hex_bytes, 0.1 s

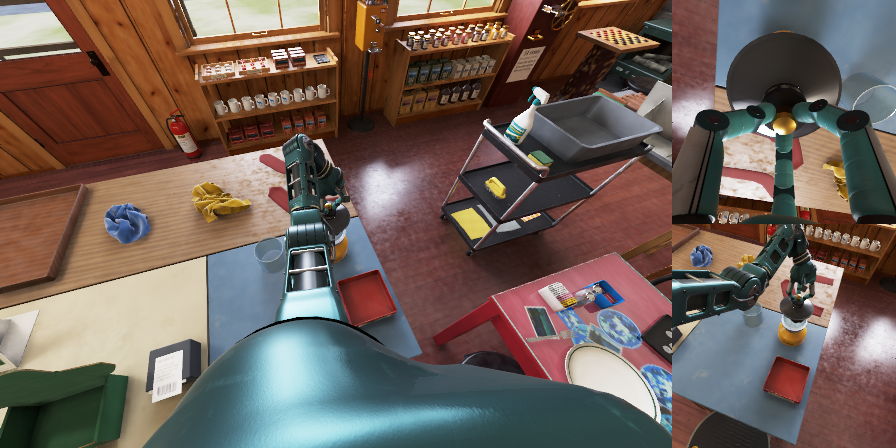R -25 631 522, 0 100 0, -100 0 -9, 20, tips 0 -18 152, 16 9 151, -15 9 151. Camera 1710, 0 81 58, 100 0 0

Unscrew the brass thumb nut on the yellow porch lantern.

8008018007FF7F9551F6C80081D7F17E47F27E68277F37E6
